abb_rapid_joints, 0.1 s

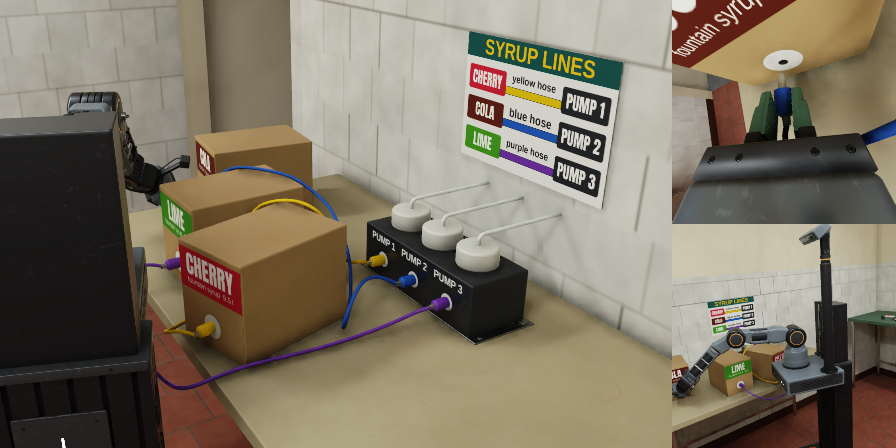R joints 5 78 54 102 -42 140, 720 -177 61, 40 -69 -60, -91 -22 -35, 20. Torso joints 579. Base. Camera -1118 -208 751, 90 -18 -39, -19 -98 0
MoveAbsJ [4.6,77.8,54.3,102.4,-42.1,140.3], vmax, fine, tool0;
g_MoveTo 20.2;
Set_torso [578.7];
Set_base [0.0,0.0,0.0];

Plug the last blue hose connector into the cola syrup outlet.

MoveAbsJ [5.0,78.4,53.9,100.6,-43.1,142.3], vmax, fine, tool0;
g_MoveTo 0.0;
